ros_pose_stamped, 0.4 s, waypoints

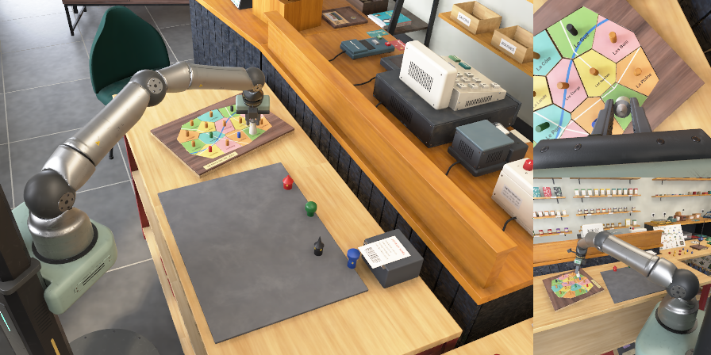R 791 -116 67, 29 18 -94, 52 -85 0, 23. Base. Camera -535 -923 1134, 66 37 -65, 50 -87 1
pose: {position: {x: 0.7912, y: -0.1158, z: 0.0667}, orientation: {x: -0.948, y: -0.266, z: -0.167, w: 0.047}}
gripper: {position: 0.0232}
base: {forward: 0.0000, left: 0.0000, turn_left: 0.000}

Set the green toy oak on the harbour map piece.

pose: {position: {x: 0.7912, y: -0.1157, z: 0.0667}, orientation: {x: -0.948, y: -0.266, z: -0.167, w: 0.047}}
gripper: {position: 0.0462}
base: {forward: -0.0001, left: -0.0001, turn_left: 0.000}
